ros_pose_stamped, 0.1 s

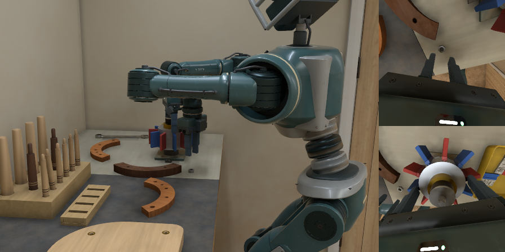R 511 -63 861, 0 0 -100, 68 -73 0, 110. L 359 45 816, 0 1 -100, -10 -99 -1, 30. Base. Camera -347 1281 1271, 49 -84 -25, -86 -50 1
right_pose: {position: {x: 0.5113, y: -0.0634, z: 0.8610}, orientation: {x: 0.931, y: 0.364, z: -0.002, w: 0.002}}
right_gripper: {position: 0.1100}
left_pose: {position: {x: 0.3593, y: 0.0446, z: 0.8163}, orientation: {x: -0.999, y: 0.051, z: 0.000, w: 0.004}}
left_gripper: {position: 0.0300}
base: {forward: 0.0000, left: 0.0000, turn_left: 0.000}

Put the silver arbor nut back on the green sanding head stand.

right_pose: {position: {x: 0.5112, y: -0.0644, z: 0.8890}, orientation: {x: 0.931, y: 0.364, z: -0.001, w: 0.002}}
left_pose: {position: {x: 0.3593, y: 0.0448, z: 0.8165}, orientation: {x: -0.999, y: 0.051, z: 0.001, w: 0.004}}
base: {forward: -0.0001, left: -0.0001, turn_left: 0.000}
